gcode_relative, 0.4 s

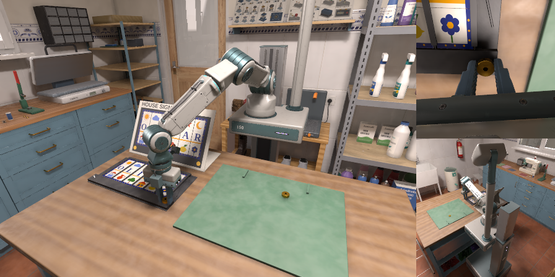R 698 -147 29, 1 0 -100, -10 99 0, 24. Base. Camera 1161 258 531, -80 -41 -43, -44 90 -3

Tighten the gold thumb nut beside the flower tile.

G91 G1 X0.0 Y0.0 Z0.0 A0.0 B0.0 C24.4 S33.6
